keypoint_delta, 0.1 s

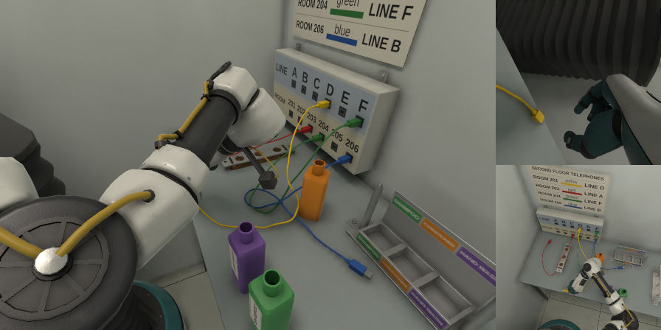R -130 340 430, -31 73 61, -87 5 -50, 16, tips 15 25 124, 16 69 125, 6 44 74, -10 40 66, -21 39 60. Base. Camera 442, -1 60 80, 100 2 0

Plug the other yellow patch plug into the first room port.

R495532497490493502496490508t500500500i500501500m500499499r500500499l499500500 B500500500
